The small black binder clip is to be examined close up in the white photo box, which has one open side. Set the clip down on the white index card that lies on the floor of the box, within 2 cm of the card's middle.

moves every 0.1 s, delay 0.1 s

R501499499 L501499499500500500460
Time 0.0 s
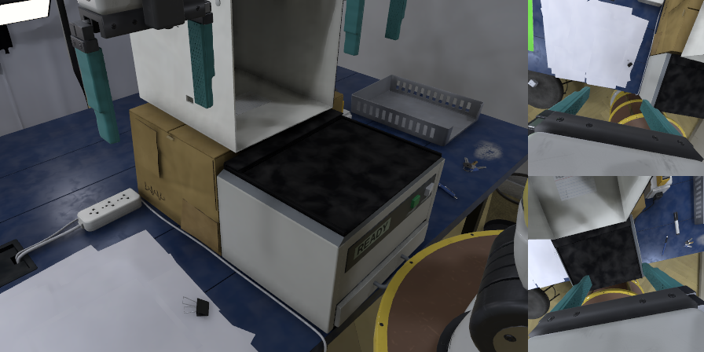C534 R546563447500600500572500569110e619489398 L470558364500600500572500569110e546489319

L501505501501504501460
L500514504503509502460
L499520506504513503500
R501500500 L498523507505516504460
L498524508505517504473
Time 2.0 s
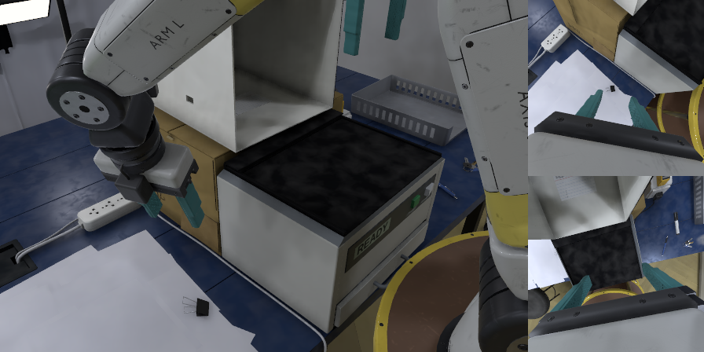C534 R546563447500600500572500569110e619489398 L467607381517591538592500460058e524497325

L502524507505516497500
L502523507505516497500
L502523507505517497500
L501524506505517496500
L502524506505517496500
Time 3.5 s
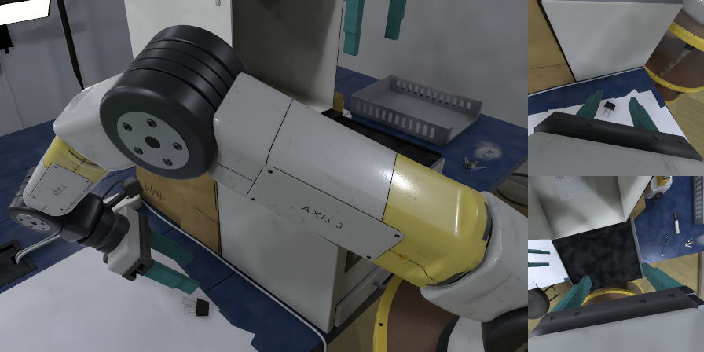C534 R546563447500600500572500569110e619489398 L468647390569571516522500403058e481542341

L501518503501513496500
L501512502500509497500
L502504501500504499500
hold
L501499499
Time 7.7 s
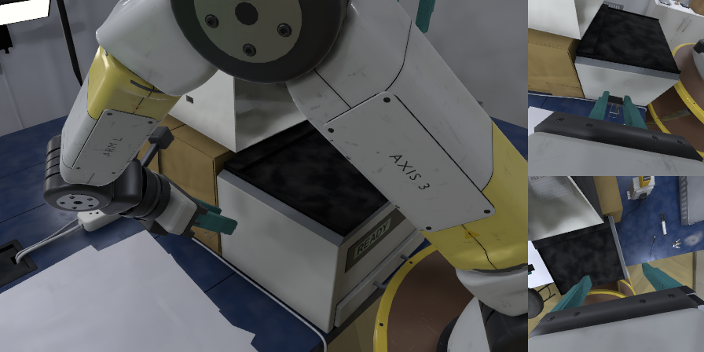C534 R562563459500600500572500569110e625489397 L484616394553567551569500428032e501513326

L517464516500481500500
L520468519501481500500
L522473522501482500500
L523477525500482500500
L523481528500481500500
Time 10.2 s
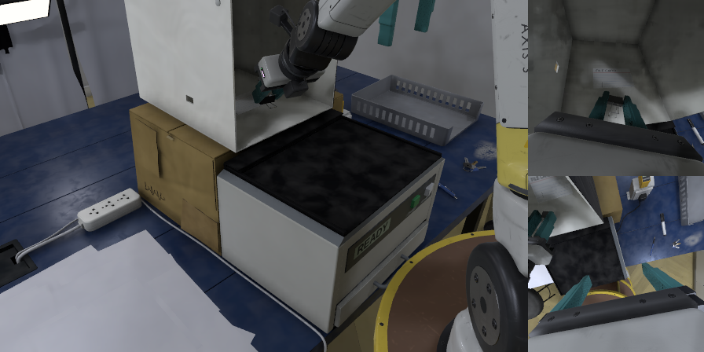C534 R563563459500600500572500569110e625489397 L497595468464567565588500548032e555495362

L477505535500491500500
L483504523500495500500
L491502509501498500500
L498499501
hold
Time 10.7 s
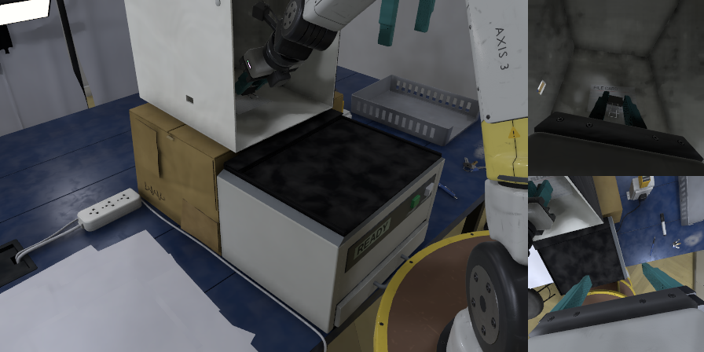C534 R563563459500600500572500569110e625489397 L489596479459567562583500556032e556502374

hold
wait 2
R500499497 L500500498
L499500498
hold
hold
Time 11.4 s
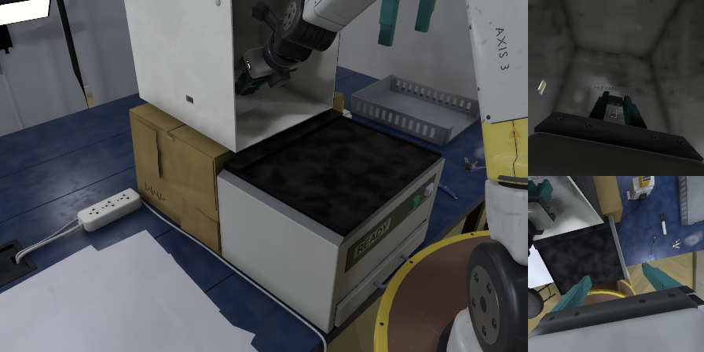C534 R563563459500600500572500569110e625489397 L489597479459567562583500556032e555502374

hold
L497503504
L492507510
L490510512
L491510512
L493510509
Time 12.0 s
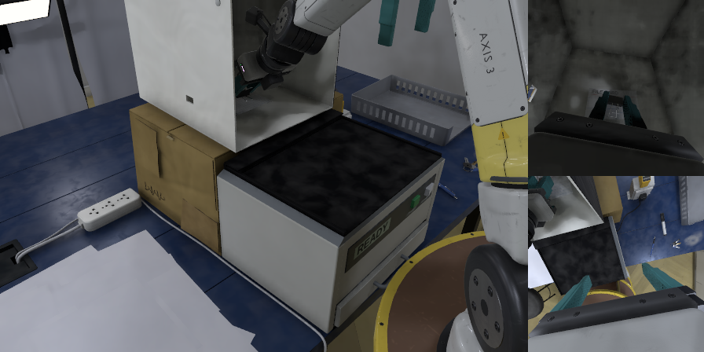C534 R562563459500600500572500569110e625489397 L485600483459567562583500556032e552505378

L495511506
L497509503
L499507500
L500503498
hold
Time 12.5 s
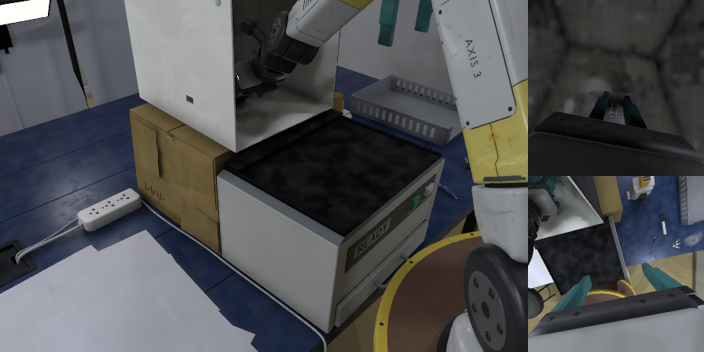C534 R563563459500600500572500569110e626489397 L483605486459567562583500556032e550509383

hold
L500500499500500500527
hold
hold
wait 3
L502497497
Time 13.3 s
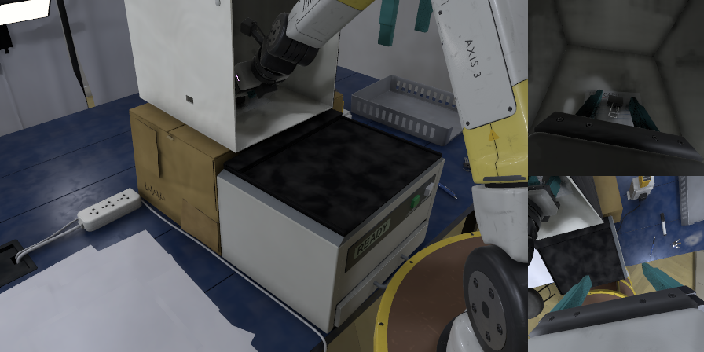C534 R562563459500600500572500569110e625489397 L483606486459567562583500556059e550509383

L509489486
L517481474
L523478465
L527481459
L529485456e533481469
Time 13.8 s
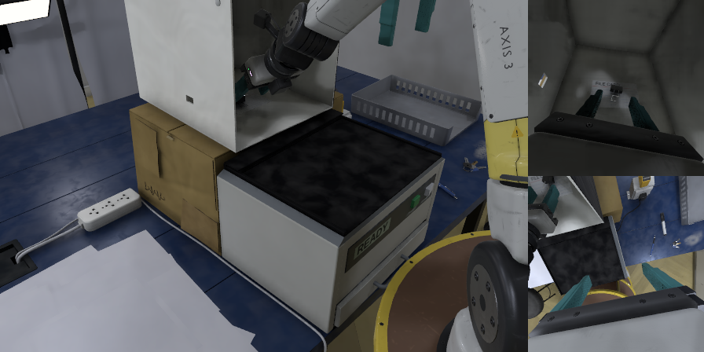C534 R563563459500600500572500569110e625489397 L493597472459566562583500555059e560499370

L529488455e535484470
L530491455e535487468
L529492456e533489467
L526494460
L521496467
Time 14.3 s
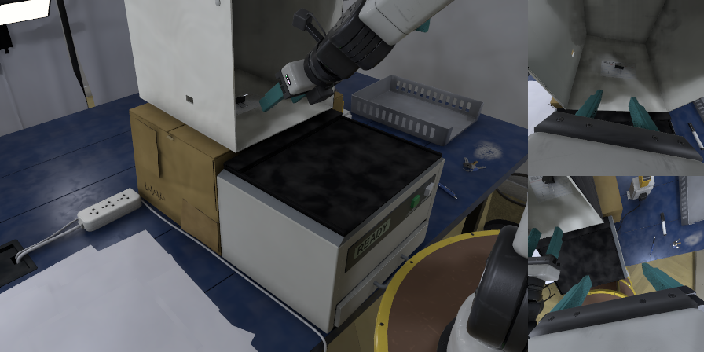C534 R563563459500600500572500569110e625489397 L508592449459566562583500555059e579492352

L512498481
hold
L500499499
hold
hold
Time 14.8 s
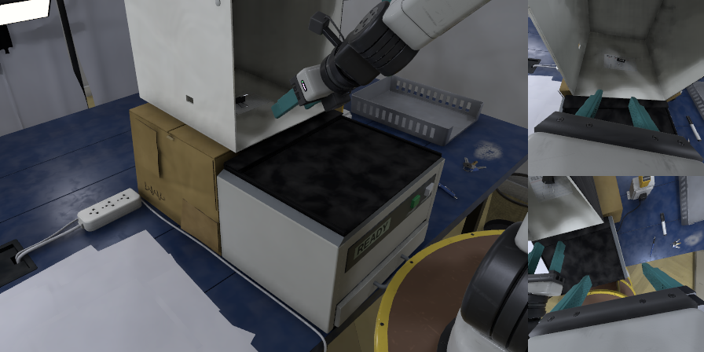C534 R562563459500600500572500569110e625489397 L511592444459567562583500556059e582491348

hold
hold
L501499498
hold
L501499499
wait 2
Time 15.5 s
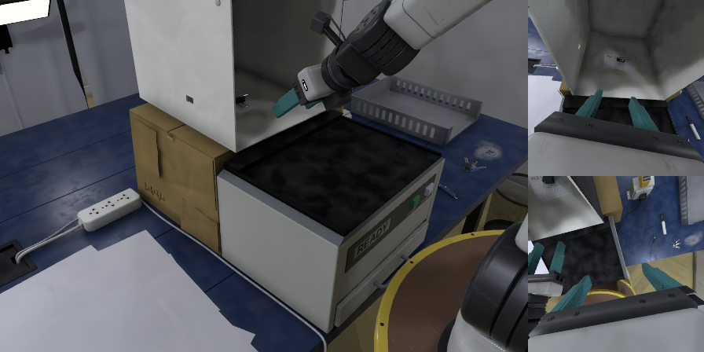C534 R563563459500600500572500569110e625489397 L512592445459567562583500556059e582491348

hold
hold
hold
hold
hold
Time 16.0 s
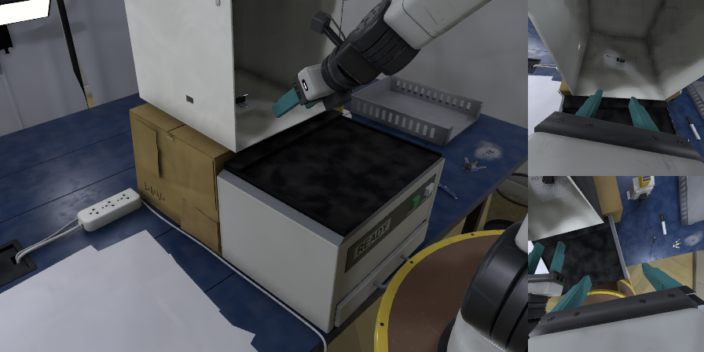C534 R563563459500600500572500569110e625489397 L511592445459567562583500556059e582491348

done
